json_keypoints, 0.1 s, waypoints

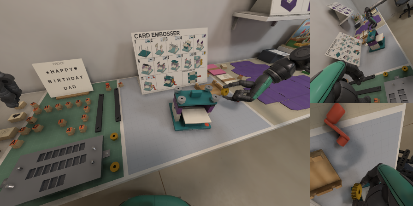R 556 -323 84, 40 84 -37, -55 -10 -83, 17, tips 15 23 124, 15 66 125, 7 45 63, -10 43 56, -22 42 51. L 329 303 243, 8 -12 -99, -58 80 -15, 33, tips 16 -23 124, 23 -71 126, 6 -70 125, -10 -40 66, -21 -39 60. Base. Head 0 32. Camera 198 0 387, 69 0 -72, 0 -100 0
{"right": {"points": [507.9, -423.5, 127.9, 566.0, -321.0, 98.8, 545.7, -324.6, 68.4], "thumb": [14.8, 23.5, 124.0], "index": [15.3, 65.8, 125.3], "middle": [6.7, 44.7, 62.7], "ring": [-10.1, 42.9, 55.9], "little": [-21.9, 42.0, 50.7]}, "left": {"points": [319.4, 317.7, 361.5, 313.7, 323.9, 238.9, 344.2, 281.5, 246.7], "thumb": [15.5, -22.8, 124.4], "index": [23.4, -70.9, 125.7], "middle": [6.3, -70.3, 125.3], "ring": [-9.9, -40.2, 65.8], "little": [-21.4, -39.2, 59.7]}, "base": [0.0, 0.0, 0.000], "head": [-0.001, 0.553]}

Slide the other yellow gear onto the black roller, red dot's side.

{"right": {"points": [509.0, -424.1, 127.2, 558.2, -319.1, 94.4, 547.3, -322.4, 75.1], "thumb": [15.8, 39.1, 121.0], "index": [17.0, 50.6, 121.1], "middle": [6.7, 43.5, 63.2], "ring": [-10.2, 43.2, 55.8], "little": [-21.1, 41.1, 51.3]}, "left": {"points": [319.2, 316.9, 361.6, 313.6, 323.7, 239.1, 344.2, 281.7, 246.6], "thumb": [15.5, -22.8, 124.9], "index": [24.2, -71.2, 125.9], "middle": [5.5, -70.3, 125.6], "ring": [-9.9, -39.8, 66.1], "little": [-21.2, -39.2, 59.9]}, "base": [0.2, -0.1, 0.000], "head": [0.001, 0.553]}
